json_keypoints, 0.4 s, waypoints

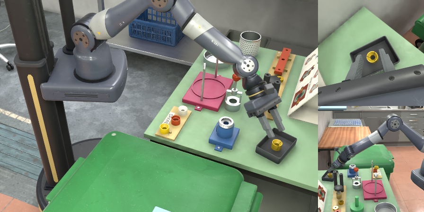R 701 -346 920, 46 -52 -72, -75 -66 -1, 39. Base. Camera 387 -1291 1768, -4 78 -63, 100 6 0
{"arm": {"points": [645.5, -283.1, 1006.0, 723.3, -326.1, 920.2, 679.0, -365.0, 919.7]}, "base": [0.0, 0.0, 0.000]}

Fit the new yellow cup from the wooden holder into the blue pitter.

{"arm": {"points": [506.7, -250.4, 1061.4, 579.2, -298.2, 973.4, 531.9, -333.4, 973.4]}, "base": [-0.1, -0.1, 0.000]}
